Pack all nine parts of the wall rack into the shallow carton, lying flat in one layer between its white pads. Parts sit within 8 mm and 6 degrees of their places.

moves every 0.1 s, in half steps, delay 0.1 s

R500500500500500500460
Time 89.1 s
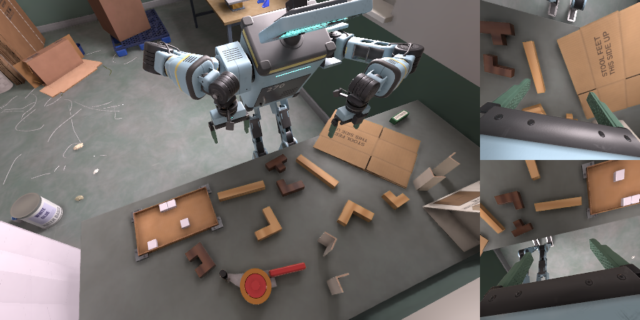C556 R482659386500600500407500464110e422607433 L594680403500600501594500535110e653634453

R511510498500500500460
R528526493500500500460
R545546485500500500461
R560560482500502500500
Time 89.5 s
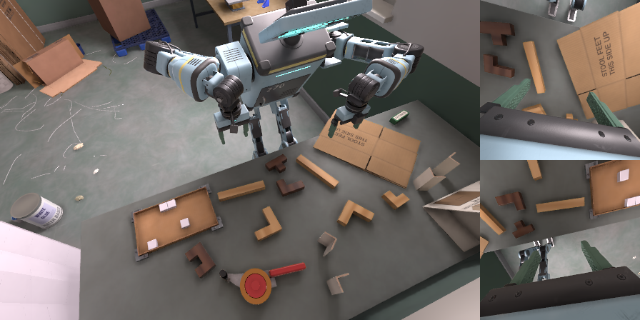C556 R487663385500600500407500464072e424605432 L594680403500600501594500535110e653634453

R570570479
R575576478
R575580478
R577580478498502498500e565526430
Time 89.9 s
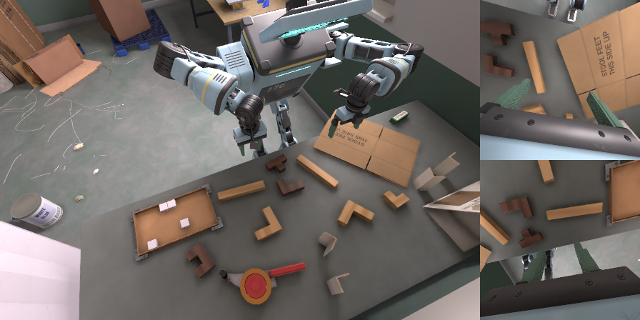C556 R502679380500600500406500465055e437601420 L594680403500600501594500535110e653634453

R577580478e553554424
R573582478e551568427
R573584478e554576432
R570586479e555582438
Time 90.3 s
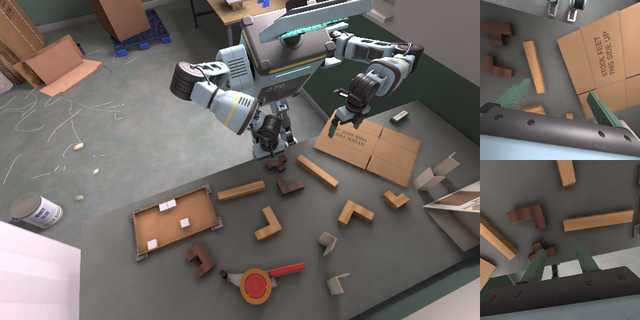C556 R518697376500600500406500466055e451611404 L594680403500600501594500535110e653634453

R564582482e547584449
R555578485500502500500e545582459
R541566487e539562472
R526552490
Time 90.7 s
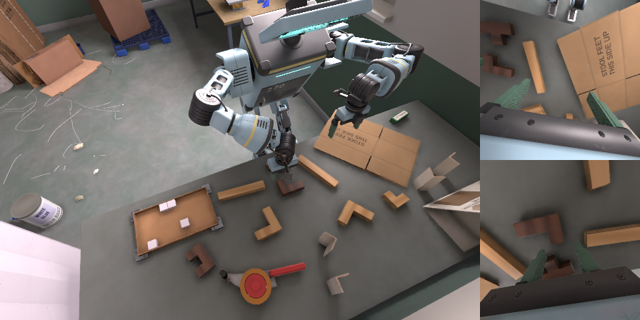C556 R532715372500600501406500467055e462628393 L594680403500600501594500535110e653634453

R513532496498500498500
R502514500
hold
hold
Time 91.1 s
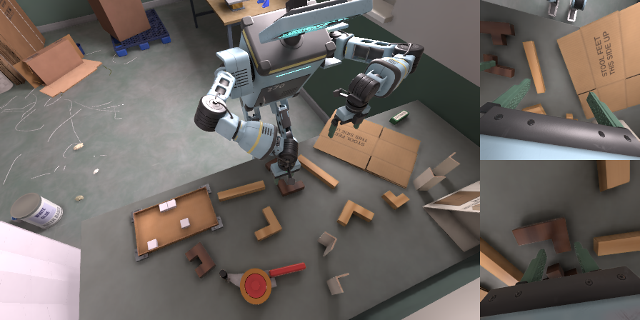C556 R534721371501600500406501467055e466634391 L594680403500600501594500535110e653634453

R500502498
R496512497498502500500
R492522497498502502491
R494526497
R498524498
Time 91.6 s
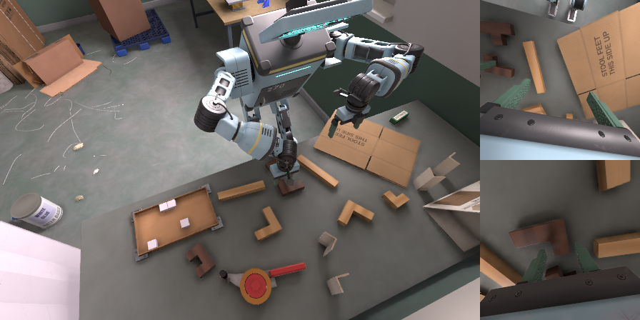C556 R533723371501600499405500468047e466635390 L594680403500600501594500535110e653634453

R500516500
R500508500
R500504500
hold
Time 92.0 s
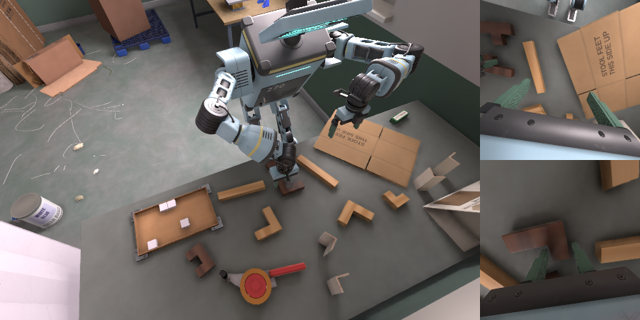C556 R533727371500600499405500468046e467636390 L594680403500600501594500535110e653634453

hold
R500500500500500500460
R500500500500500500460
R500500500500500500460
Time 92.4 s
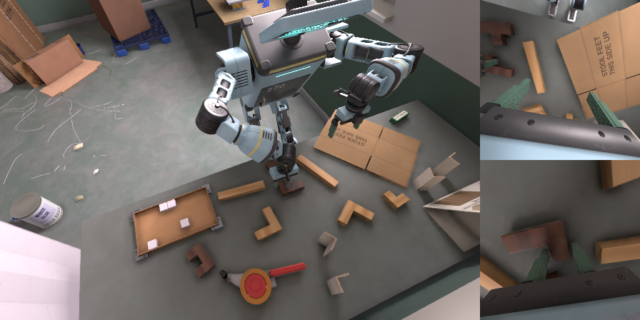C556 R533727371500600499405500468037e467636390 L594680403500600501594500535110e653634453

R500500500500500500490
R500500500500500500490
R500500500500500500490
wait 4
R500480500
R496458499500502500500
R474442498500514498500
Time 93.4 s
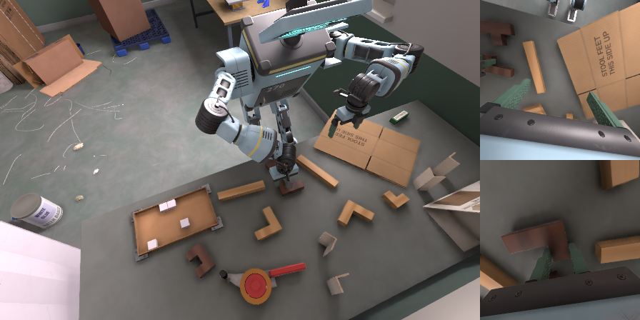C556 R533726371500600499405500468034e467636390 L594680403500600501594500535110e653634453

R446438495500526498500
R412450491500542500500e416482530
R388470491500554502500e398498540
R376484489500560500500
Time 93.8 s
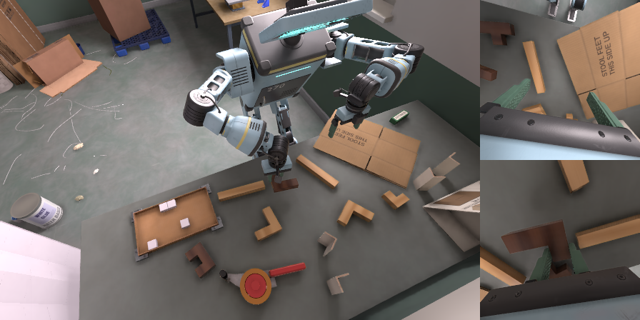C556 R521713369501600499401501487034e454630395 L594680403500600501594500535110e653634453

R374490489502560500500
R376492489500560500500
R376498489500560502500
R376502489500560502500
